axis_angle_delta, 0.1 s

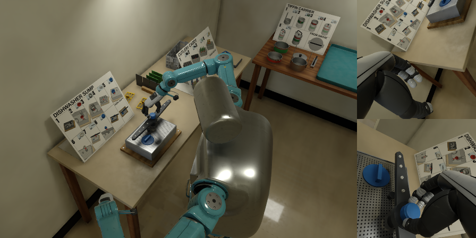R 449 -343 147, -1 0 -100, 79 61 -1, 25, tips 14 25 124, 24 66 125, 6 65 125. L 418 239 168, 0 0 -100, -64 77 0, 42, tips 15 -19 125, 24 -76 125, 6 -75 125. Base. Camera 62 694 1241, 16 -68 -71, -96 -26 4

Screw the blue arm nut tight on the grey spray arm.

right position: -0.1 0.1 -0.1; rotation: -0.01 -0.02 -1.00 18.5; gripper: 1.0; thumb: 0.4 2.1 -0.6; index: -0.2 -0.9 -0.2; middle: 0.0 -1.0 -0.3
left position: 0.0 0.0 0.0; gripper: 4.2; thumb: 0.0 0.0 0.0; index: 0.0 -0.1 0.0; middle: 0.0 0.0 0.0
base: 0.0 0.0 0.0
